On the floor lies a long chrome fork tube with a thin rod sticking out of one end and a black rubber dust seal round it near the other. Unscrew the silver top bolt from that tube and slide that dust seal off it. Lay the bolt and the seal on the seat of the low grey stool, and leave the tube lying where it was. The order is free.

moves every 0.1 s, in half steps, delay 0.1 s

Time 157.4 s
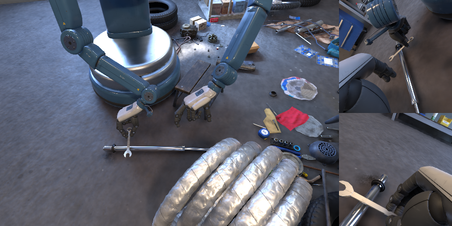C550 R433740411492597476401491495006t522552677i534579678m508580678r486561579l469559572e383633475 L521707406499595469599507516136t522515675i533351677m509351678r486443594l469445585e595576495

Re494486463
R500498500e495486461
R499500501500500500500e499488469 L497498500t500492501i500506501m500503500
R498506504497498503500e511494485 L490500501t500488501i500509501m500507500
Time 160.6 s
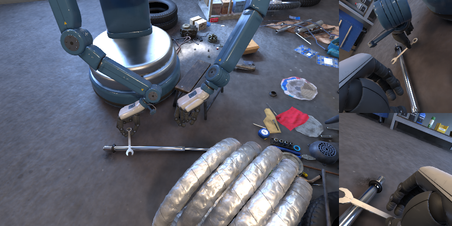C550 R433738414486595471402484494014t522548676i534582678m509584678r486561580l469559572e385630469 L513710406499595469599507516022t521455677i534412678m509411678r486443594l469444584e593578491

R464426478511514477500t500497500r500497510l501498508e403498490 L481502503
R452450479517520468500l501499506e396494491 L476504506
R443462481519522464500t500501500r500500505l500500504e391488492 L468506507
R443466484521522460500r500500503l500500502e392486500 L466506507
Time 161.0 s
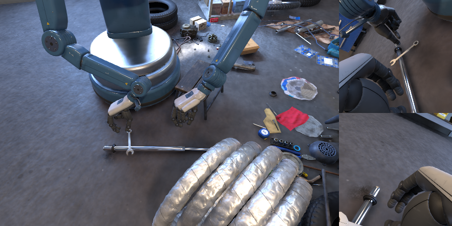C550 R426725410501598481400502504025t522543676i534589678m509590678r486558590l470556581e365630468 L509711407499595469599507516022t521455676i534412678m509411678r486443594l469444584e591578488

R443468484521522457500r500500503l500500502e397486511 L460506506
R443468481521522457500e406486517 L453510507
R443468484522522459500r500499502l501500502e414484521 L446512508501500499500
R443468484522522459500l501499501 L441512509
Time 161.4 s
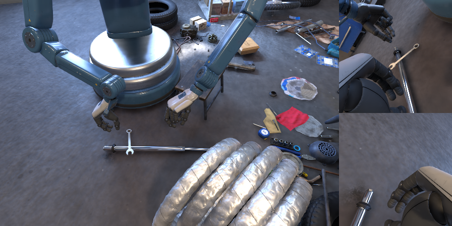C550 R416718408528596492407529523025t521543676i534589678m509590678r486558593l469556583e344627470 L500713408499595469599507516022t521455676i534412678m509411678r486443594l469444584e588578482

R441470485521522457500l501499501 L434512508
R441470485521522457500 L430516512500502500500
R440474490521522457500 L423516513
R441476494521522457500 L423518513
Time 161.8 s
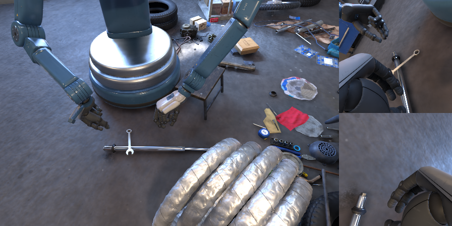C550 R405712405554584500424549544025t521543676i534589678m509590678r486557594l470555584e328624476 L486717411498595469599507515022t521455676i534412678m509411678r486443594l469444584e579575466

R439484501521522457500 L421516511501500499500
R437490508521522457500 L423518513
R436494512521522457500e460486533 L423518513
R436494512521522457500 L421520511500502500500e440532475
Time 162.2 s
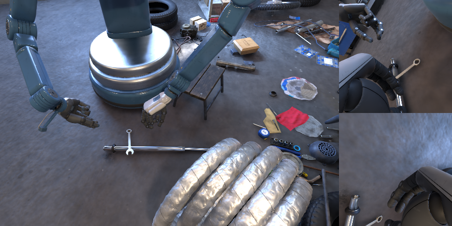C550 R394709406576565500450559563025t521543676i534589678m509590678r486557594l470555584e318622483 L469721413499595470599506516022t521455676i534412678m509411678r486443594l469444584e565575451

R437494513521522457500 L416524511e440544487
R441494515519522459500 L413530514e437548492
R447494513516518464500 L410534511e430552493
R458496510513516470500 L412540509e422552494
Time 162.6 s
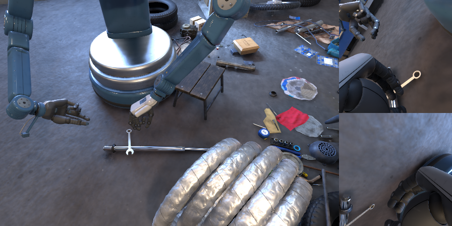C550 R382706408592540494479559578025t521543676i534589678m509590678r486557594l470555584e312620489 L452727415499596471599506515022t521455676i534412678m509411678r486443594l469444584e551582446

R470496508510512478500 L419538508e427546496
R480496507506508486500 L433530506e438538502
R489496502502504493500 L450522504e454530506
L466514504e468522507
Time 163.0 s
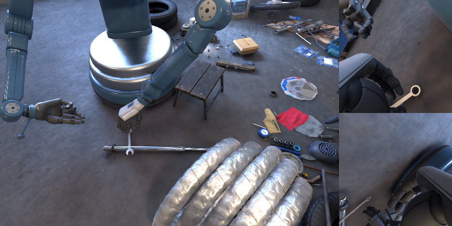C550 R377705410596527489494556583025t521543676i534589678m509590678r486557594l470555584e312620491 L436736416499596471599506515022t521455676i534412678m509411678r486443594l469444584e536591444

L483506502e486514505
R501498501 Le498506504
hold
hold
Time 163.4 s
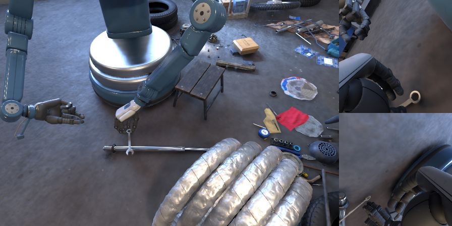C550 R377705410596526489495556583025t521543676i534589678m509590678r486557594l470555584e312620492 L433737417499596471599506515022t521455676i534412678m509411678r486443594l469444584e531594445

L497508497501498501500
L495518491
L493528490501498501500
L494530487500498503500
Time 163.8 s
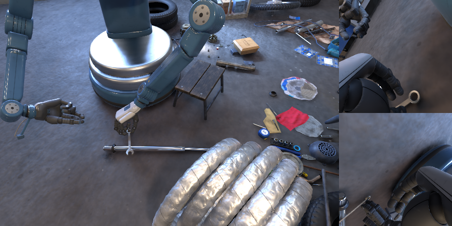C550 R377705410596526489495556583025t521543676i534589678m509590678r486557594l470555584e312620492 L432740415499596471599506516022t521455676i534412678m509411678r486443594l469444584e531596446

L497526494
L501518499
L500510500
L499506501
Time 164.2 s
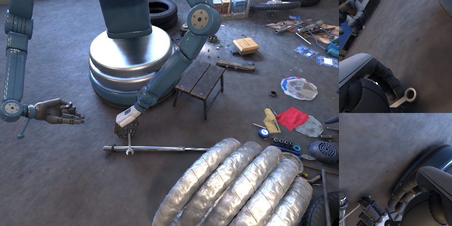C550 R377705410596526489494556583025t521543676i534589678m509590678r486557594l470555584e312620492 L431745414498596472598507516022t521456676i533413678m509411678r486443594l469444584e529602452

hold
hold
L501500499t500497500i500503500m500503500
L502496496t500496500i500504500m500504500
Li500505500m500504500
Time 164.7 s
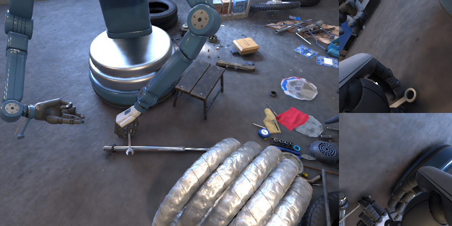C550 R377705410596526489495556583025t521543676i534589678m509590678r486557594l470555584e312620492 L431745414498596472598507516020t521454676i534413678m509413678r486443594l469444584e529603453

L501496499t500497500i500505500m500504500
Lt500497500i500505500m500504500
Lt500497500i500505500m500505500
Lt500496500i500503500m500505500
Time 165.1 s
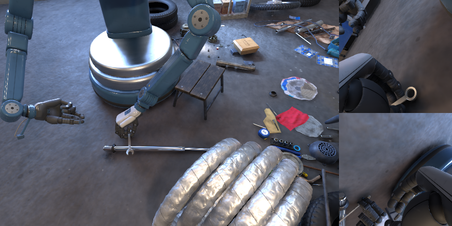C550 R377705410596526489495556583025t521543676i534589678m509590678r486557594l470555584e312620492 L431745414498596471598507516011t521451676i534419678m509418678r486443594l469444584e530603453

Lt500501500i500500499m500505500
L500496500t500494499i499504499m500502499r500500499
L500488497t502484495i498509497m499506496r500500496l501500497
L500478494t503473490i497513495m499510494l501499496e498478477
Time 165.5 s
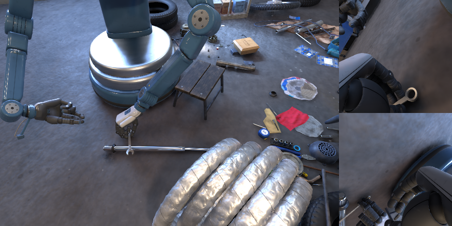C550 R377705410596526489495556583025t521543676i534589678m509590678r486557594l470555584e312620492 L431745414498596471598507516009t521451677i534421678m509421678r486443593l470444584e530603452

L501466489t503473490i497514495m499511494r500500496
L502458487t503473490i497514495m499512494r500500496l501499496
L502452485r500500496
L504452483t503475491i497516494m499508497r500499496l501499497
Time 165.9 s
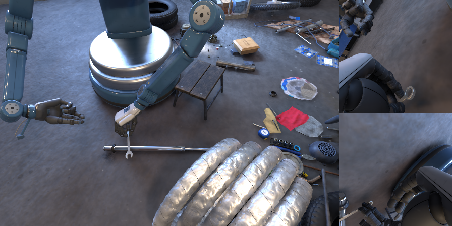C550 R377705410596526489495556583025t521543676i534589678m509590678r486557594l470555584e312620492 L432737411497596471598508516004t521447676i533421679m509424676r486443588l470443579e531596447

L502458485t503476491i497517493r500499496l500499497
L502468490
L502482496m500510494r499499496l500499497
L500494500t506478492i496518493m500504498l500499497
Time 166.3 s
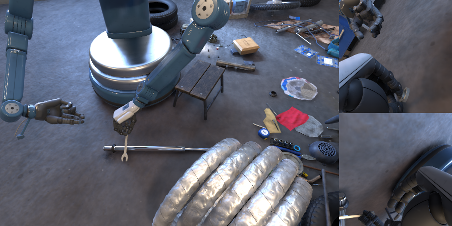C550 R377705410596526489495556583025t521543676i534589678m509590678r486557594l470555584e312620492 L432730409497596471598508517000t518444675i534422678m508428675r486442584l470442575e533588441

hold
Lt507478492m500503500r500498498l500499498
hold
L499502501503500500500t508477492i495519493
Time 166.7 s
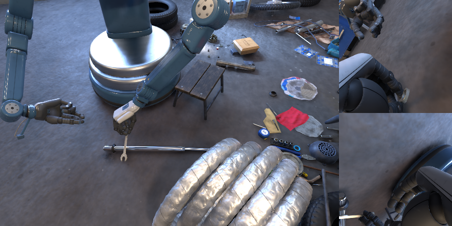C550 R377705410596526489495556583025t521543676i534589678m509590678r486557594l470555584e312620492 L432730409498596471598507516000t518444675i535422678m508428674r486441580l469441572e532588441

L500506500504500502500m500503499r499498499
L500512500507500502500i494520492
L501516501508500500500t508478492i494521491m499508496
L500520500510500502500t503481492i498510496
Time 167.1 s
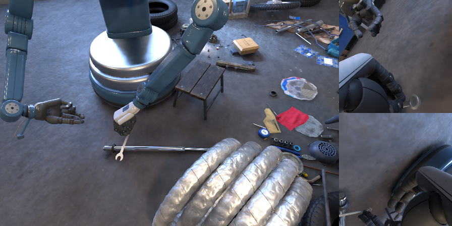C550 R377705410596526489494556583025t521543676i534589678m509590678r486557594l470555584e312620492 L432732409497597475598507517000t520439674i532429677m509427676r485439579l469440572e532589442

L501526501511500503500
L503528503513502502500i498510496
L500522500511502503500t504481492
L499518501510500502500
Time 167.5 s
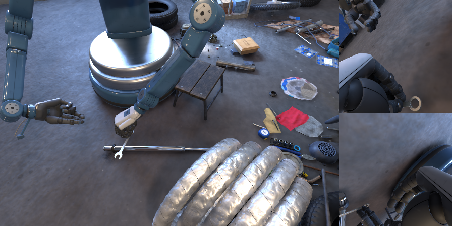C550 R377705410596526489494556583025t521543676i534589678m509590678r486557594l470555584e312620492 L432738410496599484598507516000t520439674i533429677m508428675r485439579l469440572e531594445

L503518503508500500500
L500516500507500502500t504484494i497508497m500507497r500499498l500500499
L500514500505500503500t502491497i499504498m500503499r500499497l499499497
L501512501504500502500t502499500i500501500m501499502r500499497
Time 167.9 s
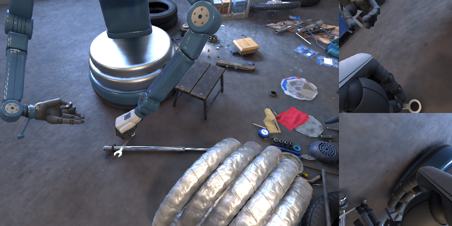C550 R377705410596526489494556583025t521543676i534589678m509590678r486557594l470555584e312620492 L432742410494599490598507517000t520439674i533429677m508429674r485439578l468440571e529599448

L503516503506500500500t501505501i501498501m501495504r500499498l500499499
L503518503r500501503l501502503
L504520504t502494498i499503499m500498502r500502506l502503506
L504520504503500500500t503482493i498509496m500502500
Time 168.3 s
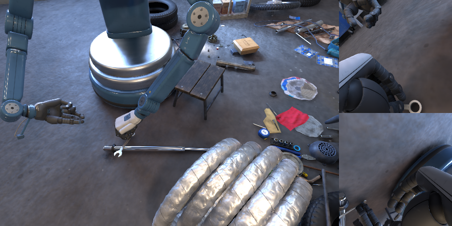C550 R377705410596526489495556583025t521543676i534589678m509590678r486557594l470555584e312620492 L432742410494599492598508517000t521443675i534427678m508431673r486439578l468440571e528600449

Lt503477491i497511495m500505499r500500501l501500502
L503518503l501499499
Lr500499498
L501514501l500500499
L501504501t502488496i498503498m500499501r500501502l501501502
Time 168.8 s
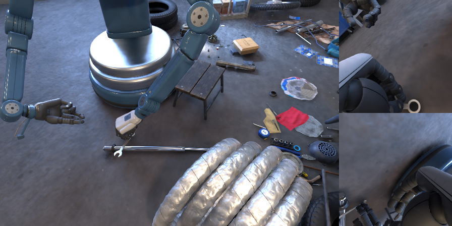C550 R377705410596526489495556583025t521543676i534589678m509590678r486557594l470555584e312620491 L432742410494600492598507517000t521440674i533430677m508431673r486439581l469441573e528600449

L501492501503502500500t501503501i500494500m501489504r500503505l501502505
L500484500497510497500t500514503i501488502m501487504r500503510l501502509
L496482498492518494500t500515502i501490501m501486503r500501506l501502508
L496488498489524491500t500512502i500488501m500490502r500500503
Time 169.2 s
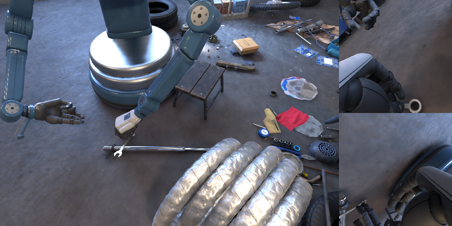C550 R377705410596526489495556583025t521543676i534589678m509590678r486557594l470555584e312621492 L432740410495599491599506512006t522448676i534421678m509420677r486442588l469444580e528597447

L497496500487526488500r500500503l500500503
R500498500 L497498500487528488500l500500502
L497500500487528488500r500500503
L497500497485530486500r500501502
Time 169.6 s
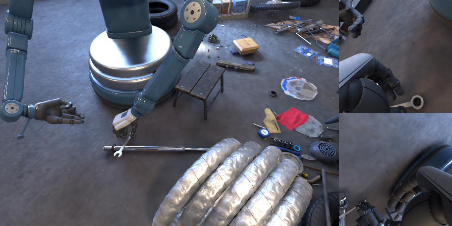C550 R377705410596526489494556583025t521543676i534589678m509590678r486557594l470555584e312620492 L432740409500598481600498493023t522456677i533412678m509412678r486442592l469444585e522591440

L499502499487528488500
L499508496491518492500
L500518494495510494500
L500520494
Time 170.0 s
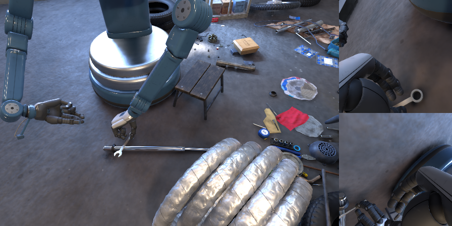C550 R377705410596526489494556583025t521543676i534589678m509590678r486557594l470555584e312620492 L432742408504596472597490477023t522456677i533412678m509412678r486443594l470444585e515588436

L500516494
L501510499
L500506497
hold
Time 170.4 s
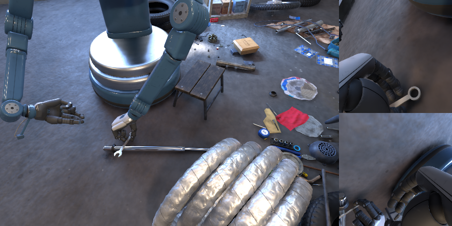C550 R376705410596526489495556583025t521543676i534589678m509590678r486557594l470555584e312620492 L432745407504596472596489476022t522456677i533412678m509412678r486443594l470444585e513591438

hold
hold
L504500499497502500500t500496500i500502501m500504500
L503498497499504499500t500494500i500503501m500505500
Li500505500m500505500
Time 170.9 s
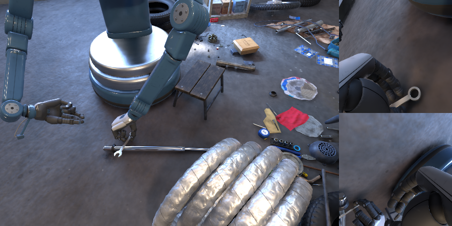C550 R376705410596526489495556583025t521543676i534589678m509590678r486557594l470555584e312620492 L431745407504596472596489475021t522455677i533413678m509413678r486443594l470444585e513592438

L501500499t499495500i500507499m500505500
Lt499495500i500507500m500505500
Lt500498500m500505500
Lt501494498i500502499m500502499l501500499
